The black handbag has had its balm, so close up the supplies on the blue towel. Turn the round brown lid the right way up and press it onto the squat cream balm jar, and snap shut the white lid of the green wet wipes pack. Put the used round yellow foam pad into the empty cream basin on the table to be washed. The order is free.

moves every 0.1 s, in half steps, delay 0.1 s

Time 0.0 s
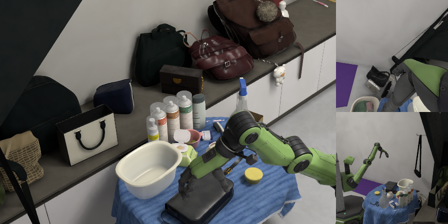C537 R520747489500600500401500484096t515488623i521606624m504606625r487607622e587749525

hold
Rm500498500
Ri498500500m500481499r500489501
Ri496500500m500456485r500458494
Ri495500500m502444462r502436467
Rm502457456r503447447
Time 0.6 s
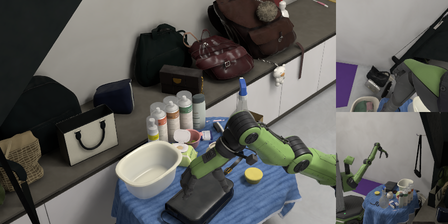C537 R520747488500600500401500484087t515488623i518605624m504574618r487579621e587749525

Ri498500500m502481467r502475456
Rm501495486r501496477
R500500500m500498493r500499493
Rm500500495r500500495
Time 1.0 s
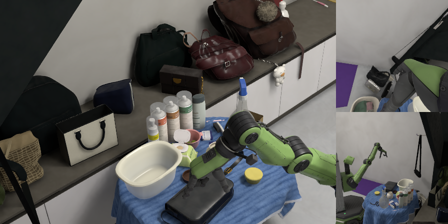C537 R520747488500600500401500484072t515488623i516605624m506544579r490540571e587749525

R500498500
R500492500e500492500
R500484500e500486500
R500476500e498478499
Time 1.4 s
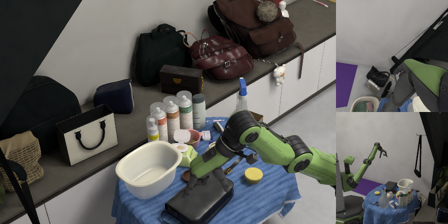C537 R520746489500600500401500484072t515488623i516605624m506544574r490540567e587748525

R500470500e500470500
R500464500e500462500
R500456500e502458501
R498450499e504452500
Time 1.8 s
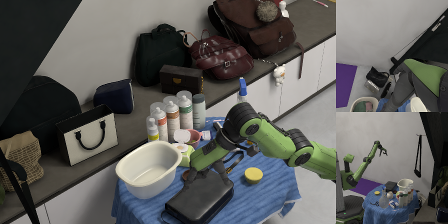C537 R520739489500600500401500484072t515488623i516605624m506544574r490540567e587742525

R498444499e506448501
R499444497e506450501
R498448499e504452502
R498454499e500456500
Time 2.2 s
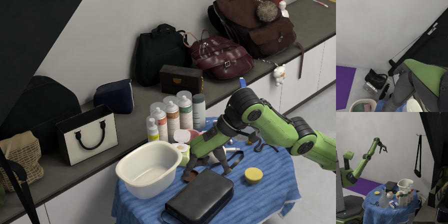C537 R520728489499600500401498484072t515488623i516605624m506544574r490540567e588731525

R498454499e500456500
R499452497e500454500
R499452497e500454500
R498452499e500454500
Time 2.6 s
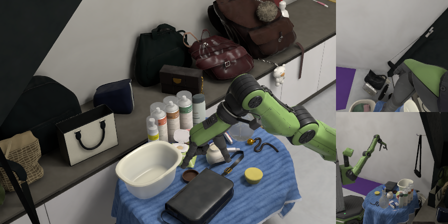C537 R520718489499600500401499484072t515488623i516605624m506544574r490540567e588722525

R498452499e500454500
R498452499e500454500
R498452499e502454501
R498452499e502454501
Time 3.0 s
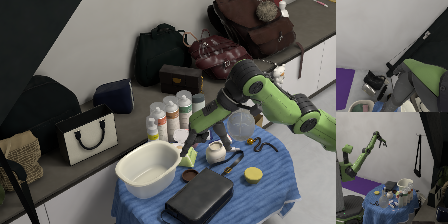C537 R520710489499600500401499484072t515488623i516605624m506544574r490540567e588712525

R498450499e502454501
R499450497e502454501
R499450497e502454501
R498450499e502454501
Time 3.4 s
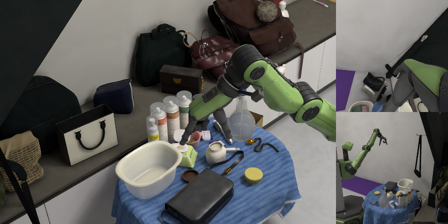C537 R520699489499600500401499484072t515488623i516605624m506544574r490540567e588701525

R498452499e500454500
R498452499e500456500
R496454498e500456500
R498452499e502454501
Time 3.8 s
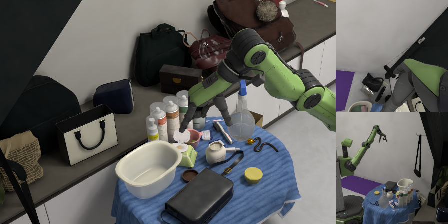C537 R520688489499600500401499484072t515488623i516605624m506544574r490540567e588692525

R498454499e500454500
R499452497e500456500
R499450497e502454501
R498450499e502454501
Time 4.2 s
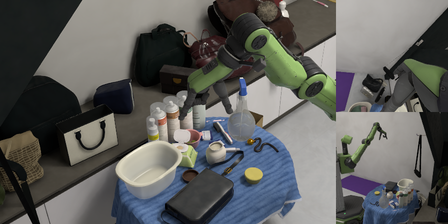C537 R520678489499600500401499484072t515488623i516605624m506544574r490540567e588682525

R498452499e502454501
R498454499e500456500
R498454499e500456500
R499456497e498458499
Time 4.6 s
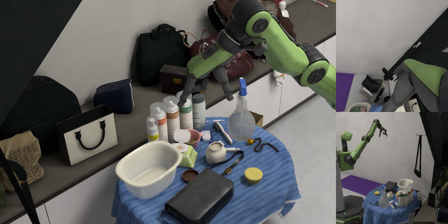C537 R520670489499600500401499484072t515488623i516605624m506544574r490540567e588672525

R498464499e495462497
R498472499e496470498
R500480500e500480500
R502488501e500488500
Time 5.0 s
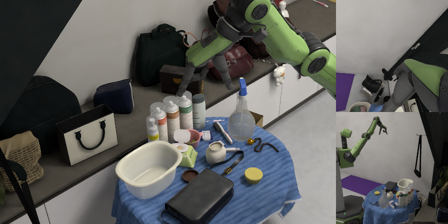C537 R520662488500600500401500484072t515488623i516605624m506544574r490540567e587663525

R502494501
hold
R500498500
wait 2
R484510506496500498500t500505501i499496501
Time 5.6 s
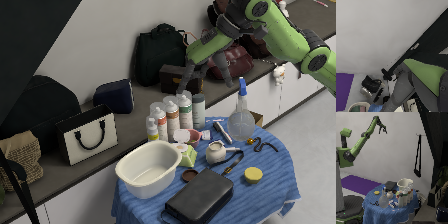C537 R520661489500600500401500484072t515488623i516605624m506544574r490540567e587662525

R466524515494502499500
R444542529490502498500i500496501
R435554540487504499500t500505501i500495501
R432566548487506499500t500514503i500486503m500500498r500501498
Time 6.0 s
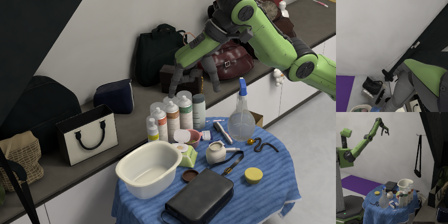C537 R512667492501600494401500485065t515493624i515601625m506544574r490540567e580668527

R436574552487508499500t500506501i500495501m500499500r500500499
R443578555490508498500t500512501i500489501m500500498r500501498
R450580556492510498500t500516501i501484501m500500497r500500497
R458582558494510499500t500494499i500506499m500500501r500500501
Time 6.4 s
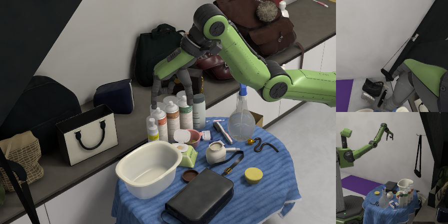C537 R499683503501599486400500491047t515504626i515589627m506544573r490541565e567688532

R463584560494510499500t500489498i500511498
R471586562496512500500
R478588562496512500500
R485590561498512499500
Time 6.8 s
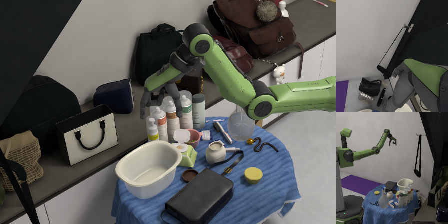C537 R492699514500598482400500498057t515498625i515596626m506543574r490540566e560708538

R491590562500512500500
R498588561500512500500
R502590563502512501500
R509590561503512499500
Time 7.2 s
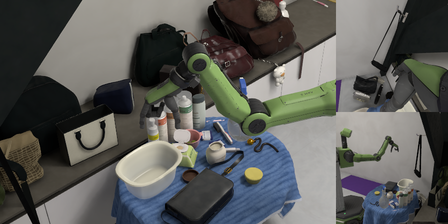C537 R490718527498598481400499507059t515496624i515597625m506543574r490540566e559728545

R515590562504512500500
R521590560504512500500
R525590560504514500500
R532586559506512501500
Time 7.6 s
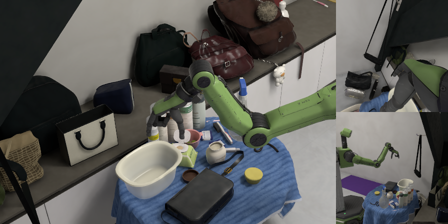C537 R494740542496599484402498518059t515496624i515597625m506543574r490540566e563748553

R537584557506512501500
R542584557507512499500
R545582556509512500500
R550580554509510500500
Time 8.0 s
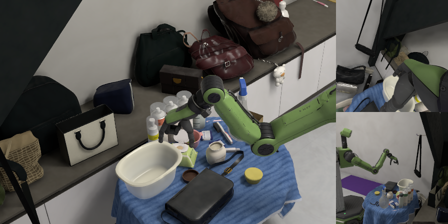C537 R502758554494599489404497527059t515496624i515597625m506543574r490540566e572765563

R555578552509510500500
R560576552509510500500
R562574551509510500500
R564572547509510500500
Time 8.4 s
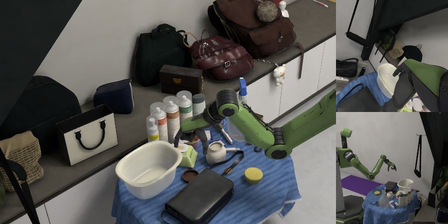C537 R514775566493600497406494534059t515496624i515597625m506543574r490540566e586780573

R568570547509508500500
R571568546509508500500
R574568545509508500500
R575566542509506500500
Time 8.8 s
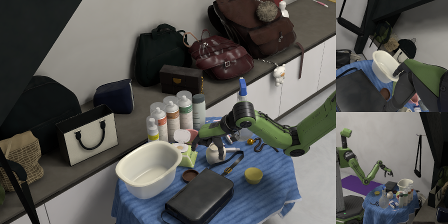C537 R529790576492600504409491539059t515496624i515597625m506543574r490540566e605789586

R578564541507506499500
R582564538504506500500
R581564535503506499500
R584564532501504498500
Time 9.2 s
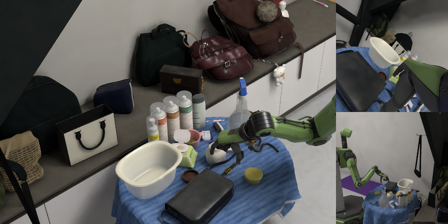C537 R546803585492599509410489543059t515496624i515597625m506543574r490540566e628790600

R586562529497504497500
R584558523495502497500
R579554519493502497500
R563540512494500495500
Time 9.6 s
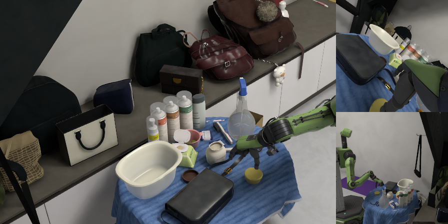C537 R564816591494600507411491545059t515496624i515597625m506543574r490540566e649781615

R543526507495500496500
R523514502
R509506500498500499500
hold
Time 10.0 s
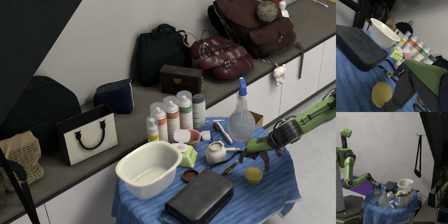C537 R572821592496600504411495545059t515496624i515597625m506543574r490540566e657773622

hold
R500516500499500497500t500501500i500499500
R498532499497502497500t500505500i500495500
R498540499495502496500t500512500i500488500
R500540500495500496500t500505501i500495501m500500499r500500499
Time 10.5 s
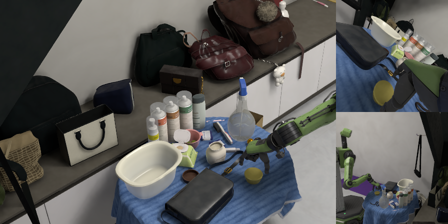C537 R572824592497600503411496546057t515498624i515595625m506543574r490540566e658775620

R500536500t500502500i500498500m500500501r501500500
R500528500499498497500t500501500i500499500m500500501r501500500
Rt500507500i500493500m500500499r500500499
R498504499500500500500t500502500i500499500m500500499r499500500
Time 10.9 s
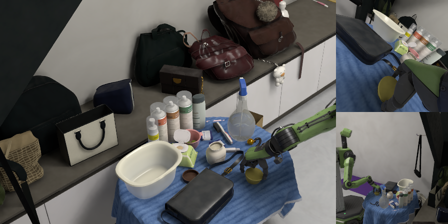C537 R572831592500600500411499546048t515503625i515589626m506543574r490540566e660779616

hold
R500500500t500503500i500497500
Rt500507500i500493500m500500497r500500497
hold
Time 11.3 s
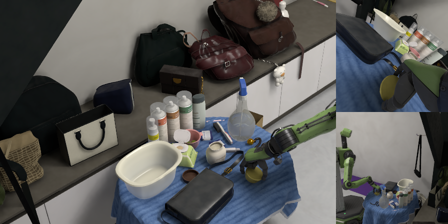C537 R572833591500600500411500546045t515506625i515587626m506543574r490540566e660779616

Rt500499500i500500499m500500501r500500501
Rt500504500i500496500m500500501r500500501
Rm500500499r500501499
Rt500504500i500497500
R500498500
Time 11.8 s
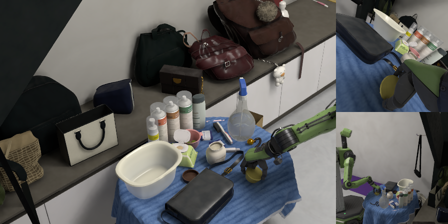C537 R572833592500600500411500546037t515510625i515581626m506543572r490540564e660779616

R500486500
R500470500501502503500
R500456500503502503500m500500501r500499501
R501450498505500504500t500501500i500499500
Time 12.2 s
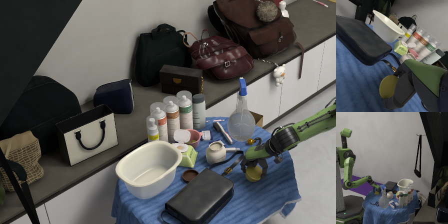C537 R572830592499600501411499546037t515511625i515581625m506543570r490541562e659777617

R501456498505500504500
R500470500m500500501r500500501
R500486500
Rm500500501
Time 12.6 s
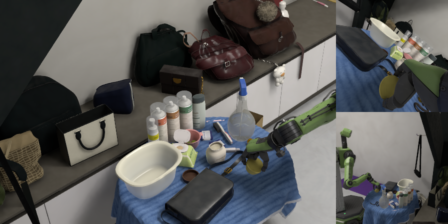C537 R572821591496600504412495546037t515510625i515581625m506543571r490540563e657773622

hold
hold
R484494501502500501500i500499500r500500501
R463488503504502502500
R438480504507502503500
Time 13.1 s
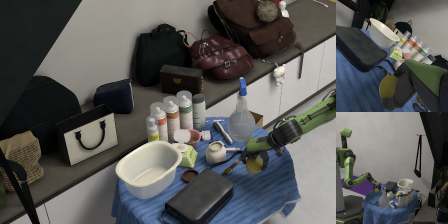C537 R571820592496600504412494546037t515510625i515581625m506543572r490540564e656774622

R421476505507502503500m500500501
R406470507507504503500
R401468509506504501500
R401468509505502498500
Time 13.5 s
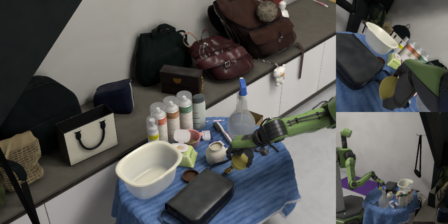C537 R555815593494599509413490548038t515510625i515582625m506543573r490540565e643784613

R403468510503502497500
R403468510
R400468511501500498500
R400468511500500496500
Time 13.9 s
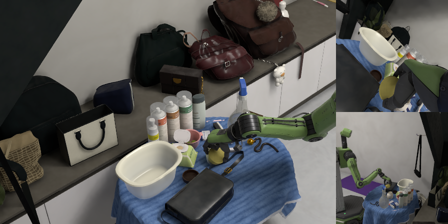C537 R533809595496599512414490549038t515510625i515582625m506543573r490540565e622788602

R403468510498500495500
R403468510497500497500
R403468510496498498500
R402468512496496500500
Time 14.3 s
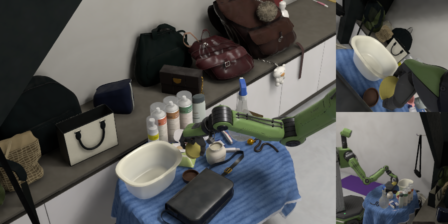C537 R512802596500599511413495549038t515510625i515582625m506543573r490540565e601784593

R405470511494496499500
R406472512494496499500
R414480511494496499500
R437514508495496502500
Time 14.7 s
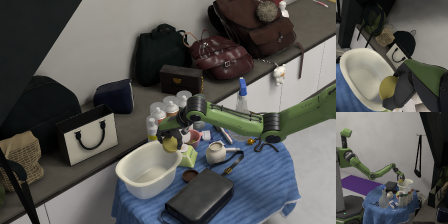C537 R492796598501600507412498547038t515510625i515582625m506543573r490540565e583772586

R460546506497498503500
R482556505
R495542502499500502500
R502524501
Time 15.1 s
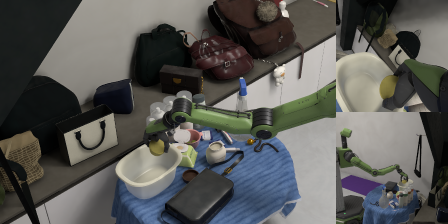C537 R482802600501600503411500545038t515510625i515582625m506543573r490540565e576765583

hold
hold
R500500500
R500504500
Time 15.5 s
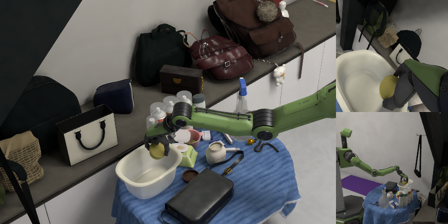C537 R482805600501600503411499545038t515510625i515582625m506543573r490540565e577766583

R500516500500500500500
R501532498
R501554498498498499500
R500570500
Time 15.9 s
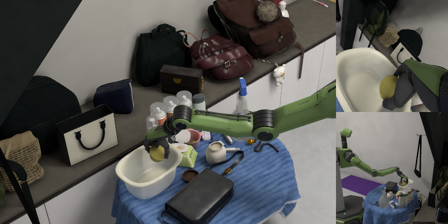C537 R482810599501600503411499545038t515510625i515582625m506543573r490540565e577767583

R499574502497498501500
R502570501
R502556501
R500542500497500501500
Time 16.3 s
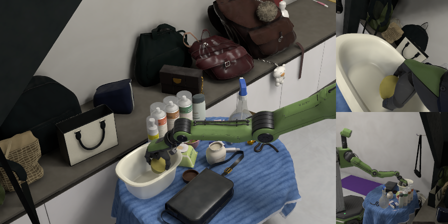C537 R482825600501600501410500544038t515510625i515582625m506543573r490540565e577767581

R498530499
R501522498t500501500i500499500
R500512500t500498500i500502500
R500504500500500500500t500494500i500507500m500500501r500500501
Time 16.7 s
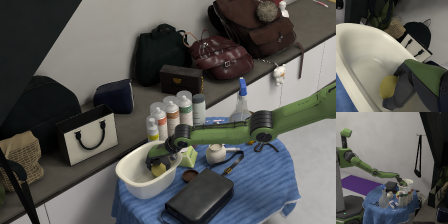C537 R482831599500600500410500544038t515510625i515582625m506543573r490540565e575766580

Rt500491500i500510500
R500500500t500492500i500509500
hold
hold
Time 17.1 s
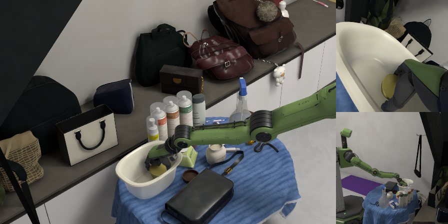C537 R482832599500600500410500544052t515501625i515592626m506543574r490540566e575765579

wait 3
R500496500
R500484500e502486501
R500468500e502470501
R500454500e504462502
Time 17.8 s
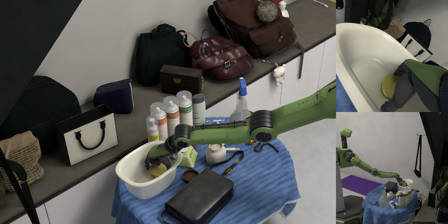C537 R482830600500600500410500544054t515500625i515593626m506543574r490540566e575764580

R502452501e505464503
R502456501e504462502
R500458500e502460501
R500460500e500460500
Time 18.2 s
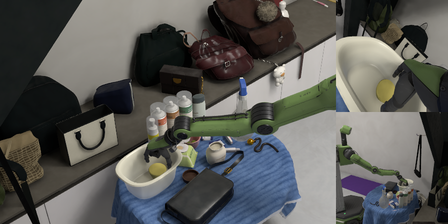C537 R482821600500600500410500544054t515500625i515593626m506543574r490540566e575756580

R500460500e500460500
R500460500e500460500
R500460500e500460500
R501464498e500458500
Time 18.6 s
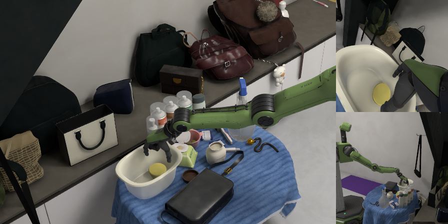C537 R482813600500600500410500544054t515500625i515593626m506543574r490540566e575748580

R501474498e496458498
Re496476498
R500500500
hold
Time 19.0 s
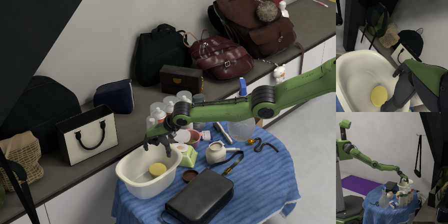C537 R482806600500600500410500544054t515500625i515593626m506543574r490540566e575740580

hold
hold
R501486503502500501500t500504500i500495500
R504478506504500502500t500510500i500489500
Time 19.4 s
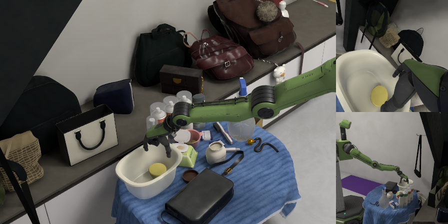C537 R482807600500600500410500544054t515500625i515593626m506543574r490540566e575740579

R517482525507500508500t500510500i500489500
R532490546512500517500t500510500i500489500
R546498568516500523500t500509500i500489500
R553500580516498527500t500509500i500488500
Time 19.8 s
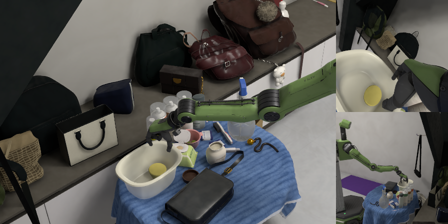C537 R485803605494600506410492544038t515510625i515581626m506543574r490540566e583748584

R557502586516496532500t500509500i500487500
R558504589513494533500t500509500i500487500
R557504590510492531500t500510500i500494500
R555502590509488528500t500511500i500494500
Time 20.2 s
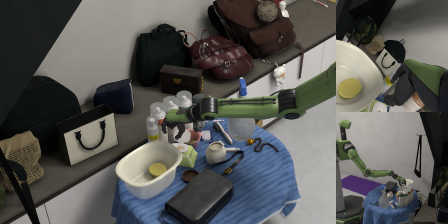C537 R496803623472595516414468539020t515520625i515567626m506543574r490540566e604757600

R553502584506486525500t500502499i501495499
R549506576502488519500t501506498i502490498m500500499r500500499
R532516550502492510500t500501499i500498499m500501500r501500500
R513524524501496503500t500507499i500496499m500500499r500500499
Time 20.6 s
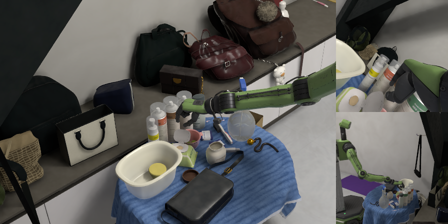C537 R507804641454587517418451530008t515528624i516559625m506543574r490540566e618753614

R502518505t501510498i501493498m500500497r500500497
R497506501500500500500t501513497i502489496
Rt500497501i499505501m500500501r500500501
Rt499495502i498510502r500500503
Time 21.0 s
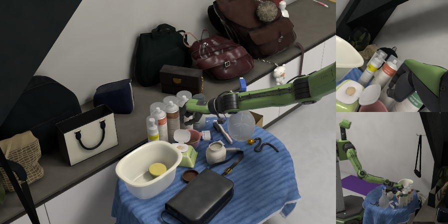C537 R508807644453587517418450528000t516538622i517551623m506544571r490541563e618753614

R500502500t499497502i499504503m500500503
R500514500t500502501i500500501
R500526500t500505500i500497500
R501536498t500505500i501495500
